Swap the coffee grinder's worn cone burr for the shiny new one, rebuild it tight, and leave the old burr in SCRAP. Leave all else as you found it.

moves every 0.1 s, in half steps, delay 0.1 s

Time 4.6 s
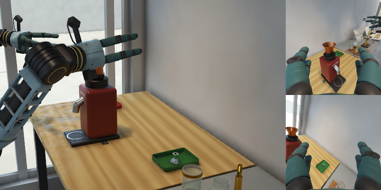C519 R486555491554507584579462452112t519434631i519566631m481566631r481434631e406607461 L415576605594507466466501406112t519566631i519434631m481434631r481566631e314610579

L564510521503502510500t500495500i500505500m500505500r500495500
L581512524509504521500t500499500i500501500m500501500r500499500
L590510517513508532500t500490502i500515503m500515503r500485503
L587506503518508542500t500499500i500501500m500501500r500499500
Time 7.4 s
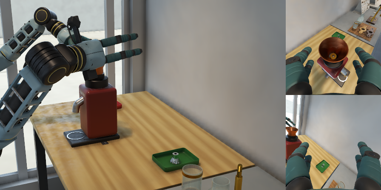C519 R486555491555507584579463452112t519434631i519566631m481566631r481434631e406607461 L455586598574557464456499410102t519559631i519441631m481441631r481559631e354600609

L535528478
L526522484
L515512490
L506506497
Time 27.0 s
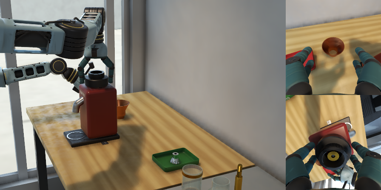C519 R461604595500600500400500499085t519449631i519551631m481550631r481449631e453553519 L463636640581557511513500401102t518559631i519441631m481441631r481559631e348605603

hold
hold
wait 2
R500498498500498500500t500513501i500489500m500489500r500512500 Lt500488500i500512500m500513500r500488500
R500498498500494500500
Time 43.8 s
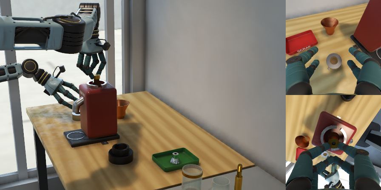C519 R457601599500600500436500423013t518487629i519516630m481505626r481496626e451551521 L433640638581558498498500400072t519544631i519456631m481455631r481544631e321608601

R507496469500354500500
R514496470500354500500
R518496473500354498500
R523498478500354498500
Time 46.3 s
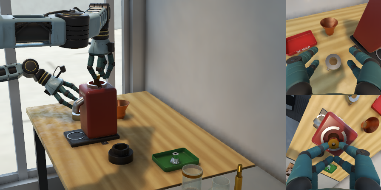C519 R466601592500600500550500587020t518483630i519519631m481508626r481493626e455546517 L434640638581559498498500400072t519544631i519456631m481455631r481544631e322608601

R482498489500614500500t501494501i500505500m500512504r500488504
R482500487500628502500t500497501i500502500m500510503r500490503
R480500489500636500500m500507502r500493502e501516496
R477500493500640500500r500495501e500514500
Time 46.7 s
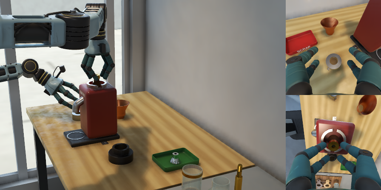C519 R464601591500600500585500552031t519477631i519524631m481517629r481483629e456547515 L433640638581559498498500400072t519544631i519456631m481455631r481544631e322608601

R476498500500642500500r500497501
R476498504500642500500
R479498509500642500500
R481500511500642500500
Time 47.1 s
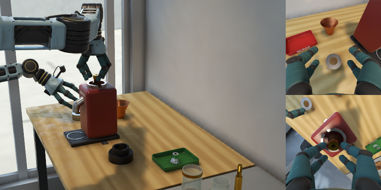C519 R460601591500600500594500465031t518477631i519524631m481522631r481477631e456549514 L433640638581559498498500400072t519544631i519456631m481455631r481544631e322608601

R484500515500642500500
R489498518500642500500
R493498519500642500500
R497498521500642498500
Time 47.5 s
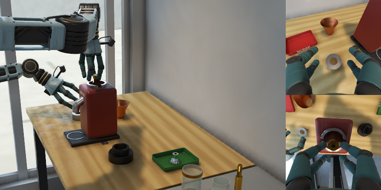C519 R457601593500600500538500407031t518477631i519524631m481522631r481477631e454550517 L433640638581559498498500400072t519544631i519456631m481455631r481544631e322608601

R501500520500642498500
R507500517500642498500
R510500515502640500500
R514498512502640500500
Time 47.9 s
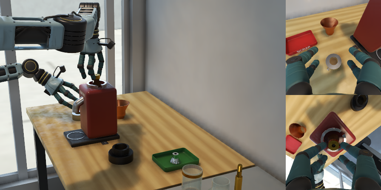C519 R457601597500600499458499409031t518477631i519524631m481522631r481477631e452550521 L433640638581559498498500400072t519544631i519456631m481455631r481544631e322608601

R516498510502640500500
R519498507500642500500
R521500503500642500500
R522498499500642500500e491510509
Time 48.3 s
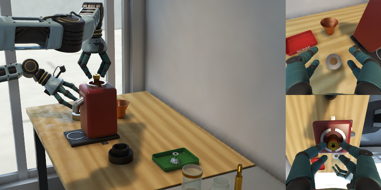C519 R460601599500600500405500468031t518477631i519524631m481522631r481477631e450550523 L433640638581559498498500400072t519544631i519456631m481455631r481544631e322608601

R521498493500642500500
R520498487500638500500
R516500485500624500500
R512500486500604500500
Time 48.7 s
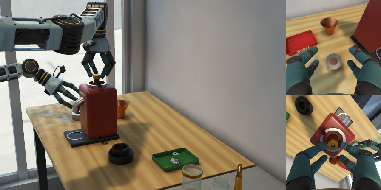C519 R464601599500600500412500548031t518477631i519524631m481522631r481477631e449552524 L433640638581559498498500400072t519544631i519456631m481455631r481544631e322608601

R506498489500570500500
hold
R499498496
hold
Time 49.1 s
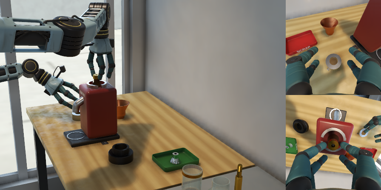C519 R465601598500600500444500583031t518477631i519524631m481522631r481477631e450552523 L433640638581559498498500400072t519544631i519456631m481455631r481544631e322608601

hold
Rt500506500i500494500m500495500r500506500
Rt500511500i500488500m500490500r500511500
Rt500504500i500496500m500497500r500503500
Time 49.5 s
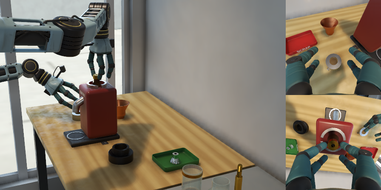C519 R465601598500600500445500583026t518479631i519522631m481521631r481479631e450552523 L433640638581559498498500400072t519544631i519456631m481455631r481544631e322608601

Rt500506498i500490497m500490497r500510497
Rt500515493i500477489m500479490r500521489
R498500498500494500500t500524487i500465479m500467480r500533479
R494498501500470500500r500528482
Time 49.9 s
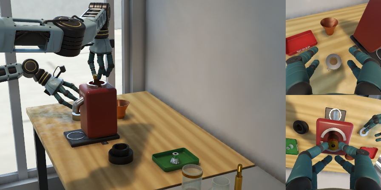C519 R465601598500600500444500583018t518483631i519517630m481506627r481494627e450552523 L433640638581559498498500400072t519544631i519456631m481455631r481544631e322608601

R491498505500442500500t500525487i500464478m500476485r500524485
R485498508500406500500m500477485
R481498509500378500500t500524488
R477496506500360500500
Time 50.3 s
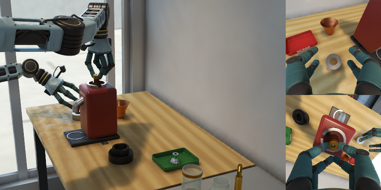C519 R465601599500600500424500565016t518484630i519517630m481505626r481495626e450552524 L434640638581559498498500400072t519544631i519456631m481455631r481544631e322608601

R474498502500354500500
R473498496500352500500
R474498492502352500500
R478496487502352500500
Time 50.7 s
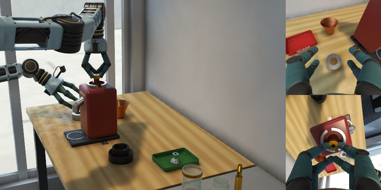C519 R461601600500600500401500488016t518484630i519516630m481505626r481495626e449551524 L433640638581559498498500400072t519544631i519456631m481455631r481544631e322608601

R479496483500352500500
R483498478500352500500
R486498476500352500500
R492498475500352500500
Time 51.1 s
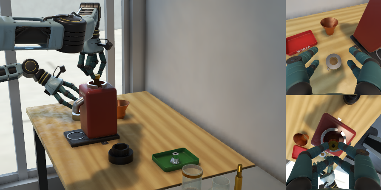C519 R457601597500600500453500412016t518484630i519516630m481505626r481495626e452550521 L433640638581559498498500400072t519544631i519456631m481455631r481544631e322608601

R498498474500352500500
R502498473500352500500
R506498475500352500500
R513498478500352500500
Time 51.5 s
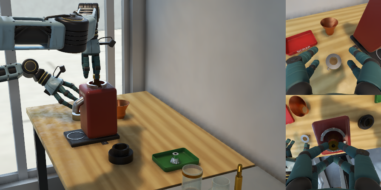C519 R457601593500600500536500407016t518484630i519517630m481505626r481495626e454549517 L433640638581559498498500400072t519544631i519456631m481455631r481544631e322608601

R515498481500350500500
R520498485500350500500
R521498489500352500500
R521498495500352500500
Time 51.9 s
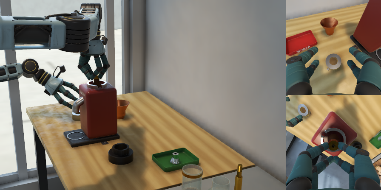C519 R460601591500600500594500467016t518484630i519517630m481505626r481495626e456548514 L433640638581559498498500400072t519544631i519456631m481455631r481544631e322608601

R522498501500352500500
R521498505500350500500
R520498509500354500500
R516498512500368500500
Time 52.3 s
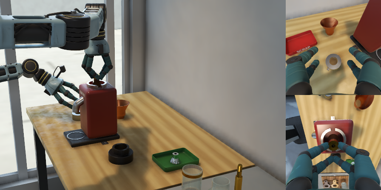C519 R464601591500600500587500550016t518484630i519517630m481505626r481495626e456547514 L433640638581559498498500400072t519544631i519456631m481455631r481544631e322608601

R510498511500390500500
R505498507500426500500
hold
hold
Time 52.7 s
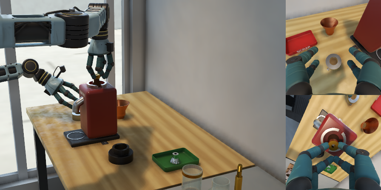C519 R466601593500600500545500590016t518484630i519517630m481505626r481495626e455546517 L433640638581559498498500400072t519544631i519456631m481455631r481544631e322608601

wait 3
Rt500513495i500480491m500487493r500513493
R498498498500504500500t501500500i500501500m500501500r500501500
R497498496500518500500t500498500i500502500m500502500r500498500
R495498493500538500500t500496500i500504500m500504500r500496500
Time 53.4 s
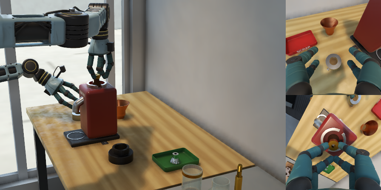C519 R466601593500600500542500591018t518483630i519517630m481506627r481495627e455546517 L433640638581559498498500400072t519544631i519456631m481455631r481544631e322608601

R492498489500566500500t500496500i500504500m500503500r500495500
R488498486500592500500m500503500
R484498486500614500500t500499500i500501500m500506501r500493501e504512489
R482498487500628500500t500499500i500501500m500509502r500491502
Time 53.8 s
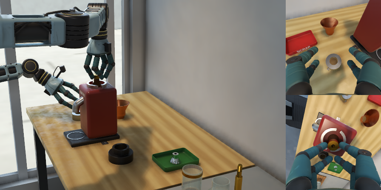C519 R465600592500600500569500573027t518479630i519522631m481510627r481490627e455546516 L433640638581559498498500400072t519544631i519456631m481455631r481544631e322608601

R478500491500636500500m500510503r500490503
R477500495500640500500t500499501m500509503r500492503
R476500500500642500500i500501500r500494502
R476498504500642500500
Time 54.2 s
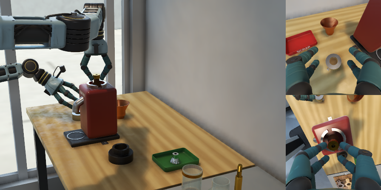C519 R462600590500600500600500505028t518478630i519522631m481519630r481481630e456548514 L433640638581559498498500400072t519544631i519456631m481455631r481544631e322608601

R479498507500642500500t500499500m500502501
R481498511500642500500
R484500515500642500500
R489500518500642500500r500499500
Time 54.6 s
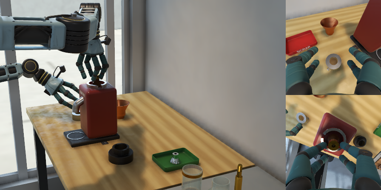C519 R458600592500600499572500430030t518477631i519523631m481523631r481478631e455549515 L433640638581559498498500400072t519544631i519456631m481455631r481544631e322608601

R493498519500640498500
R497498519500640498500
R501498518500642498500
R507500517502642500500
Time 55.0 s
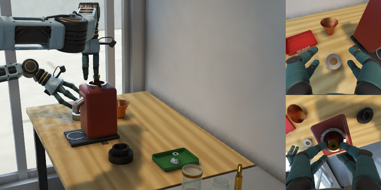C519 R457600595500600499499499400030t518477631i519523631m481523631r481477631e453550519 L433640638581559498498500400072t519544631i519456631m481455631r481544631e322608601

R511500517502642500500
R514500514502642500500
R516498512500640500500
R519498507500640500500
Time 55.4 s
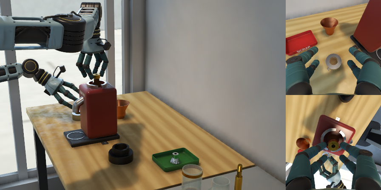C519 R458600598500600500433500426030t518477631i519523631m481523631r481477631e451550522 L433640638581559498498500400072t519544631i519456631m481455631r481544631e322608601

R520498501500640500500
R522498497500642498500e493510507
R521498493500642500500
R519500489500640500500
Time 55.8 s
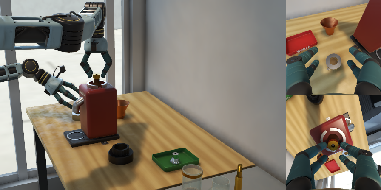C519 R462600600500600500400500508030t518477631i519523631m481523631r481477631e450550524 L433640638581559498498500400072t519544631i519456631m481455631r481544631e322608601

R516500487500626500500
R512500486500606500500
R506498489500568500500
hold
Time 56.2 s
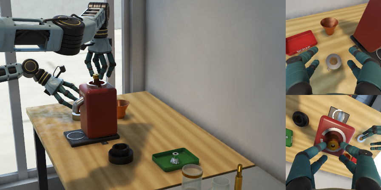C519 R465600598500600500432500574030t518477631i519523631m481523631r481477631e450552523 L433640638581559498498500400072t519544631i519456631m481455631r481544631e322608601

R499498496500512500500
hold
hold
hold
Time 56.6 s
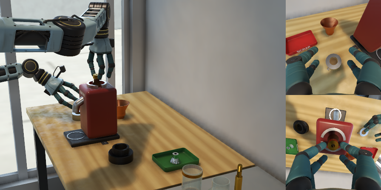C519 R465600598500600500444500583030t518477631i519523631m481523631r481477631e450552523 L433640638581559498498500400072t519544631i519456631m481455631r481544631e322608601

Rt500511500i500489500m500489500r500511500
R497498496500498500500t500506498i500491498m500490497r500509498
Rt500503500i500497500m500496500r500503500
Rt500499500i500501500m500495500r500504500
Rm500498501r500502501
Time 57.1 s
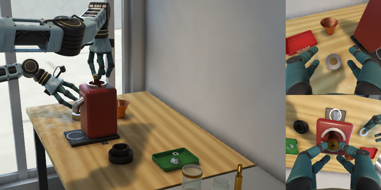C519 R465600598500600500444500583021t518481631i519518631m481515630r481484630e450552523 L433640638581559498498500400072t519544631i519456631m481455631r481544631e322608601

R498498498500496500500m500497501
R496500501500472500500t500503499i500496499m500497499r500503499
R492500503500442500500t500514495i500480493m500482492r500517492
R487500506502404500500t500523490i500468484m500470482r500529483
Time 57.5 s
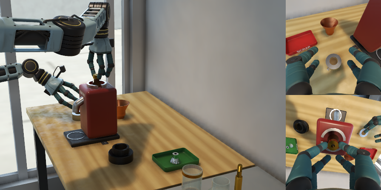C519 R465600598500600500440500580023t518480631i519519631m481513631r481486631e450552523 L433640638581559498498500400072t519544631i519456631m481455631r481544631e322608601

R483498509502378500500t500526487i500463478m500468478r500532479
R479498505502362500500m500474481r500526482
R476498502500354500500m500474481r500526482
R475498498500352500500
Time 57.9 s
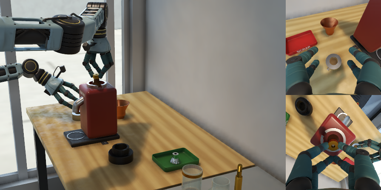C519 R463600599500600500405500530017t518483630i519516630m481504627r481494627e450551524 L433640638581559498498500400072t519544631i519456631m481455631r481544631e322608601

R475498494500352500500
R478498487500352500500
R479498483500352500500
R483498480500352500500
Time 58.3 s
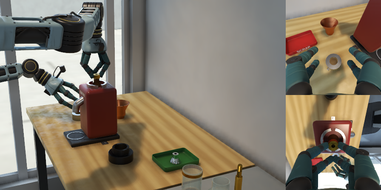C519 R459600599500600500415500448017t518483630i519516630m481504627r481494627e450550523 L433640638581559498498500400072t519544631i519456631m481455631r481544631e322608601

R486498476500352500500
R492498475500350500500
R496498474500350500500
R502498473500352500500
